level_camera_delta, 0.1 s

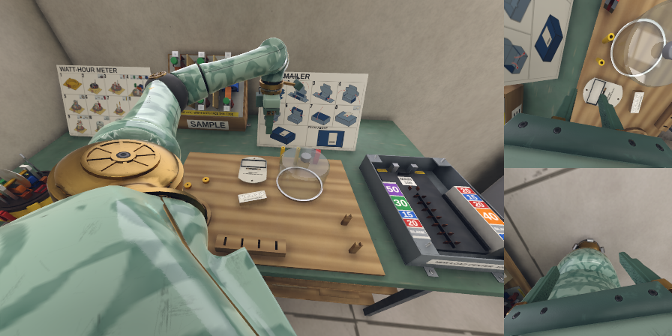R 216 930 -246, -1 100 0, -13 0 -99, 110. L 57 346 564, 0 100 0, 0 0 -100, 40. Base. Head 58 44. Camera 1370, 0 69 72, 100 0 0

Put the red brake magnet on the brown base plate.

R500500500 L563504495500510499500 B500500500
